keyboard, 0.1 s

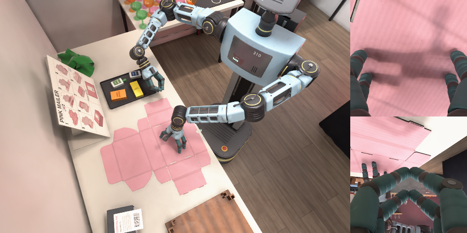R -66 960 715, 52 65 -56, 70 6 71, 0, tips 19 -5 130, 19 8 130, -19 7 130, -19 -6 130. L 7 1046 441, -13 98 -16, -76 0 65, 111, tips 19 64 131, 19 -63 131, -19 -63 131, -19 64 131. Base. Camera 1886, 2 87 49, 100 -2 0

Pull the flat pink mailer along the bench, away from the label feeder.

R> a2 f2 s5 k3 q3 L> d5 w3
